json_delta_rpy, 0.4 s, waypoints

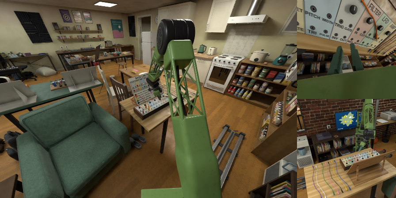R 854 44 920, 12 -35 -93, 96 -19 20, 22. Base. Head -2 35. Camera 28 192 1493, 82 -3 -57, -3 -100 0

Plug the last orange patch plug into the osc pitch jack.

{"arm": {"position": {"x": 60.8, "y": -38.0, "z": 3.1}, "rotation": {"roll": -20.6, "pitch": 10.9, "yaw": 12.1}}, "base": {"forward": 0.4, "left": -0.3, "turn_left": 0.0}, "head": {"pan": -0.1, "tilt": 0.0}}
